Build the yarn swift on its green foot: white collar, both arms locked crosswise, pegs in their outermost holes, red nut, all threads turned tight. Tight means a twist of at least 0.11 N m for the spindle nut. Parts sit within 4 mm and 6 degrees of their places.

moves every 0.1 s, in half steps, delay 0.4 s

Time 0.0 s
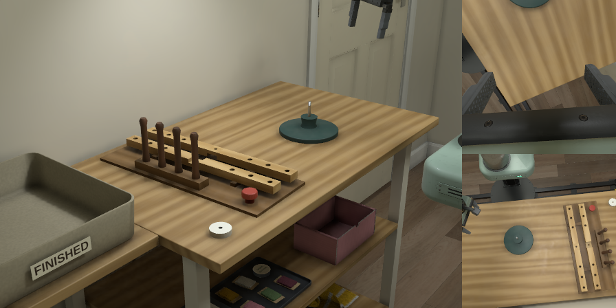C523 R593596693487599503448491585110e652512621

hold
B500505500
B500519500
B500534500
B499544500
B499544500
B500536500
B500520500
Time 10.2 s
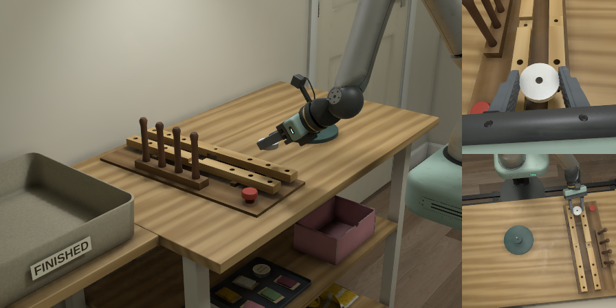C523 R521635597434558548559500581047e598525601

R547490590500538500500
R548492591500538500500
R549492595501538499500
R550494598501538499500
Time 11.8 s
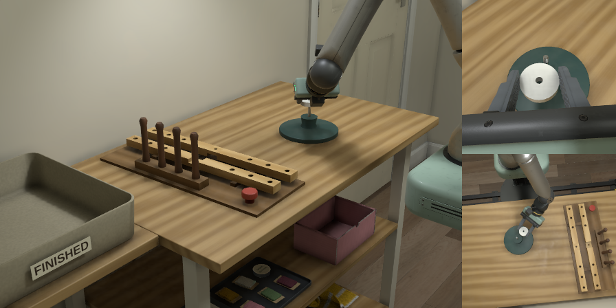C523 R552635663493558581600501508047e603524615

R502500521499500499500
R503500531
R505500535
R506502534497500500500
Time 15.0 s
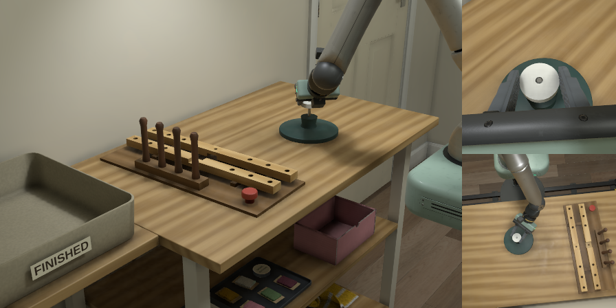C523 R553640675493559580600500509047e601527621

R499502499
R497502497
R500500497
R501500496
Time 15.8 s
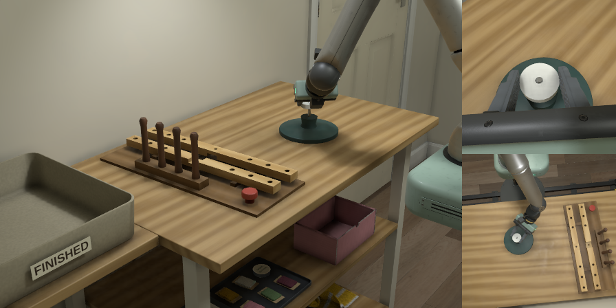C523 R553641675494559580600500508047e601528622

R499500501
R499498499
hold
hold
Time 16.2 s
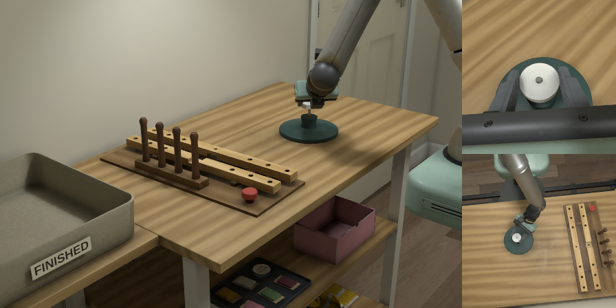C523 R553641675494559580600500508047e602528623

hold
R501508499
R501518499
R500526500
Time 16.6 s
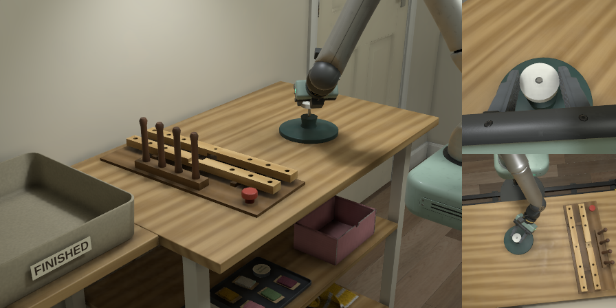C523 R553641675494559580600500508047e602527622

R500526500
R500524500
R500518500
R500510500
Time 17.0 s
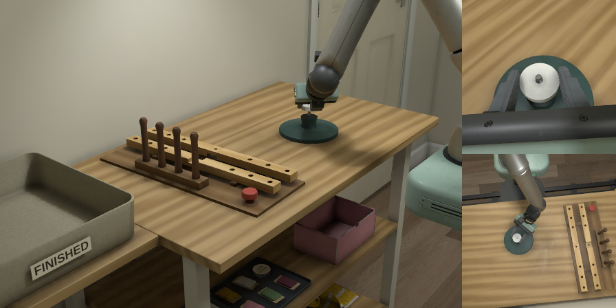C523 R553645675494559580600500508047e599529624

R500504500499500501523
hold
R500502500500500500500
hold
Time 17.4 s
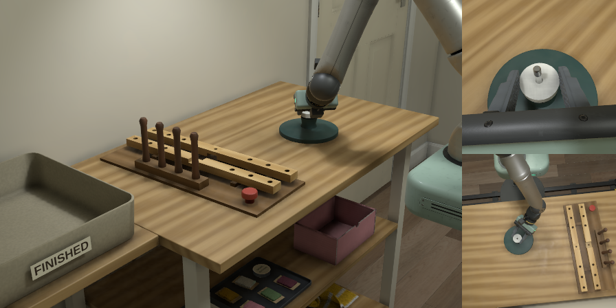C523 R553648675494559580600500508047e596532626

hold
hold
R501488487
R501474473
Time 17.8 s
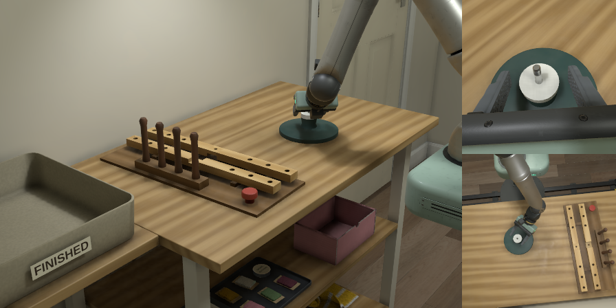C523 R553649675494560580600500508070e596532626

R494464460500496500500
R484464451500492500500
R465466438500486500500
R445470427500480500497
R431478425500476500500
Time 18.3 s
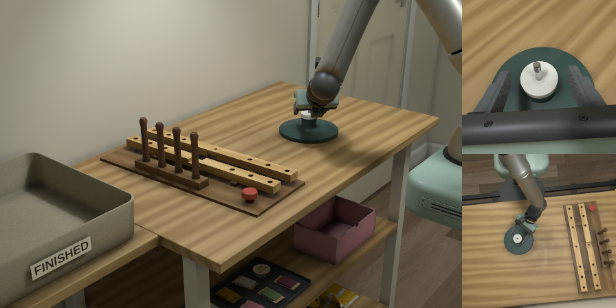C523 R554645671493559580600500509070e599529622

R424484423500474500496
R420490425500472500500
R417492428500470500497
R415494426500468500500
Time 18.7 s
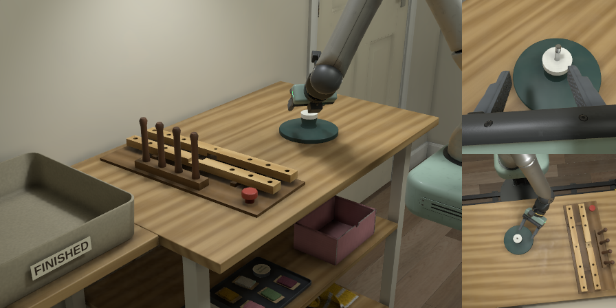C523 R544638656483559579598500521067e601525614

R417496428501468501497
R414498428501468501500
R413500429500468500500
R414502428500468500500
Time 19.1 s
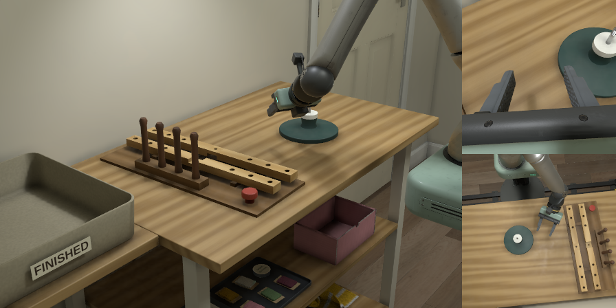C523 R527635640467559573591500541060e596527610

R416504429499470501500
R414510431499472501500
R417516436500474500500e456538499
R429526447500480500500
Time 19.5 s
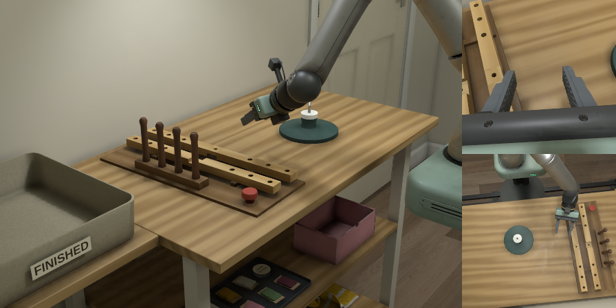C523 R508635624450559564579499562057e590531608

R444530463500486500500
R464530479501490501500
R483526492500492503500
R494514500499496501500
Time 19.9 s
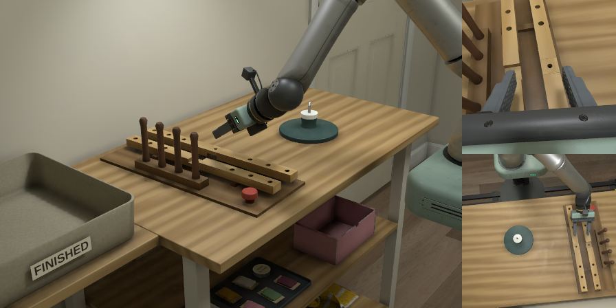C523 R489639608438559552564500577057e580539607

R499504501
hold
hold
R497518503
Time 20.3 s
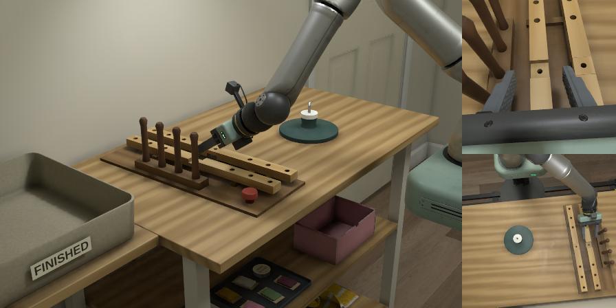C523 R484644604435559548559500581057e576543607

R493536507500502500500
R489546509
R490544507500502500489
R493536504
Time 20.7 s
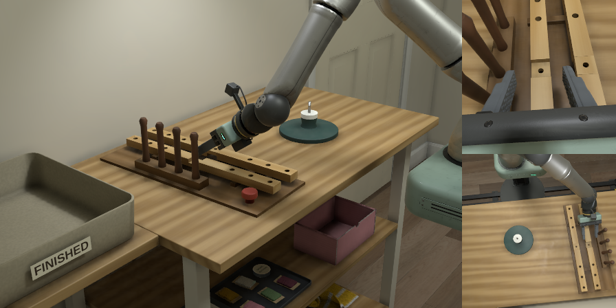C523 R483645605435559548559500580057e575544607

R496526504
R499514501
hold
hold
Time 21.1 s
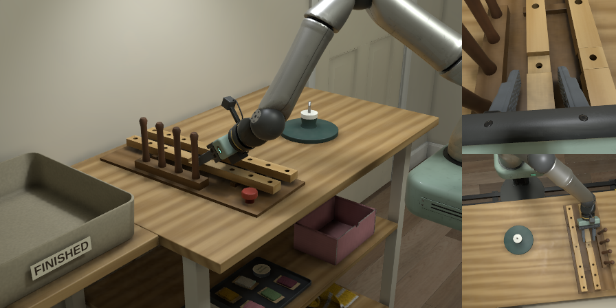C523 R481655606436559549561500580046e570551607

R500498500
hold
hold
R500500500500500500460
R500500500500500500460
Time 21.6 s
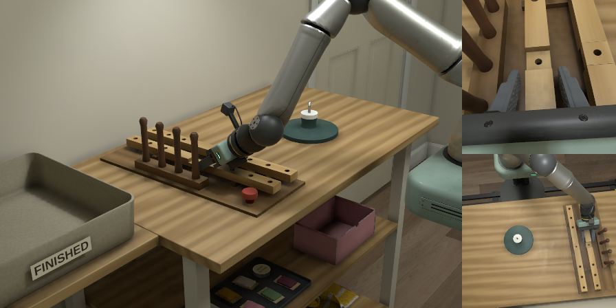C523 R481656607436559549561500580046e569552607

R500500500500500500460
R500500500500500500490
R500500500500500500490
R500500500500500500490
hold
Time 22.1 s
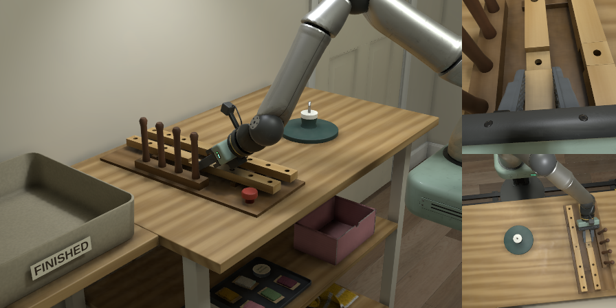C523 R481656607436559549561500580032e569552607

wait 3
R500484500
R500466503
R502448513501498501500
R505442527501494501500
R513442552500488500500
R521448573500484500500
R532460584500484500500
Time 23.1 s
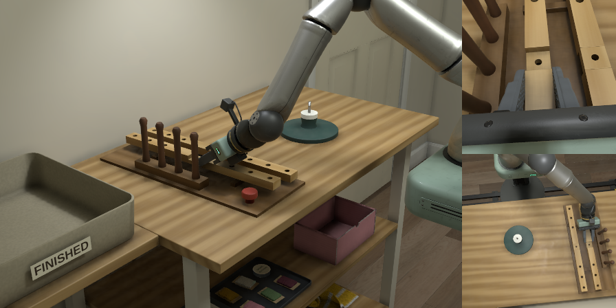C523 R481652607436559549560500580032e572548608

R541468584501482501500
R549472581501480501500
R558476578500480500500
R565478574500480500500
